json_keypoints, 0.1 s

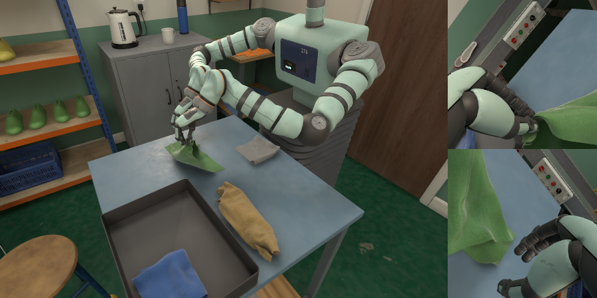R 558 -115 59, 0 0 -100, 100 7 0, 33, tips 13 16 104, 17 62 105, 4 62 105. L 630 72 131, 7 -1 -100, -100 7 -7, 0, tips 10 -32 105, 14 -45 106, 3 -42 105. Base. Camera 858 672 576, -41 -68 -60, -85 52 -1
{"right": {"points": [557.7, -115.2, 179.1, 531.5, -117.2, 59.0, 584.6, -113.5, 59.2], "thumb": [13.0, 16.4, 104.2], "index": [17.3, 61.9, 104.9], "middle": [3.6, 62.5, 104.8]}, "left": {"points": [622.1, 73.4, 250.8, 620.4, 73.0, 130.4, 640.3, 71.6, 131.8], "thumb": [10.5, -31.9, 105.3], "index": [13.9, -44.6, 105.9], "middle": [3.1, -42.0, 104.8]}, "base": [0.0, 0.0, 0.000]}

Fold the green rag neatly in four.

{"right": {"points": [557.3, -115.4, 179.1, 530.9, -117.5, 59.1, 584.3, -113.7, 59.2], "thumb": [13.1, 15.9, 104.2], "index": [17.2, 62.3, 104.9], "middle": [3.6, 62.3, 104.9]}, "left": {"points": [623.8, 73.4, 253.3, 622.4, 73.0, 132.9, 642.3, 71.6, 134.4], "thumb": [14.6, -52.4, 97.6], "index": [16.4, -30.4, 100.3], "middle": [3.7, -37.1, 102.1]}, "base": [-0.1, 0.0, 0.000]}
